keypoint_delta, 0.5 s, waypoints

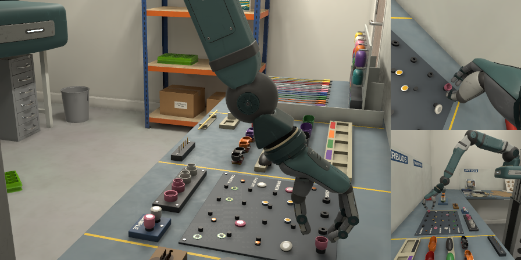R 197 379 650, 0 100 0, 97 0 -25, 25, tips 15 27 125, 21 67 125, 4 67 126. Camera 1227, 0 32 95, 100 -1 0

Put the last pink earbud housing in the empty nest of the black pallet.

R506518504505500500497500502t500500500i500501500m500500500
